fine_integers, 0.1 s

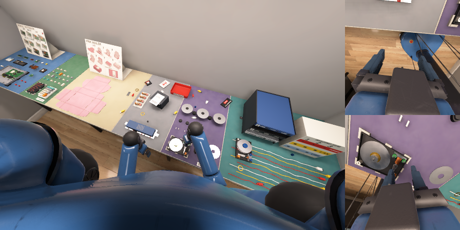R 357 -72 73, 0 0 -100, 45 -89 0, 46. L 261 227 74, 0 0 -100, -33 -94 0, 94. Base. Camera 99 7 821, 52 7 -85, 14 -99 0
35695,-7152,7286,30533,7339,54,4629,26141,22741,7431,-30940,5304,44,9400,0,0,0

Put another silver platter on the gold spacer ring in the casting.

35672,-7002,7306,30510,7332,51,4629,26124,22887,7394,-30962,5309,35,9400,-200,3661,-934
